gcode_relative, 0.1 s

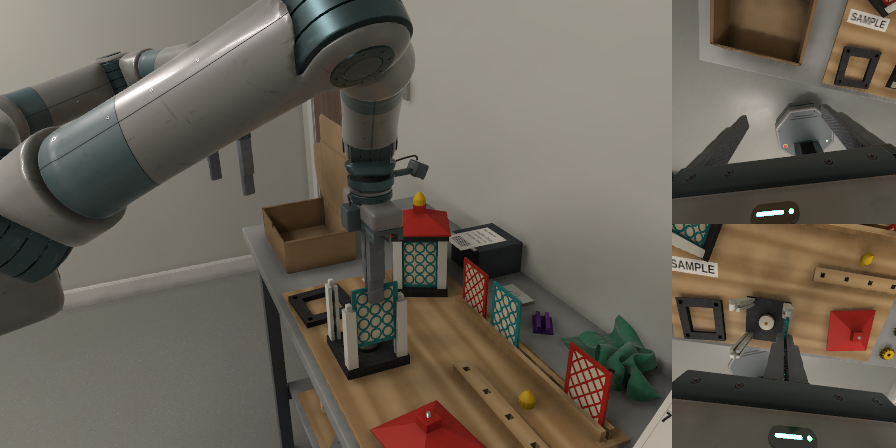R 526 -335 158, 0 0 -100, -36 -93 0, 3. L 538 122 238, 0 0 -100, 0 -100 0, 128. Base. Camera -9 -923 633, 57 72 -40, 77 -64 -5

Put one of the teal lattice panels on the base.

T1 G91 G1 X-0.1 Y0.0 Z-5.6 A0.0 B0.0 C0.0 S0.0
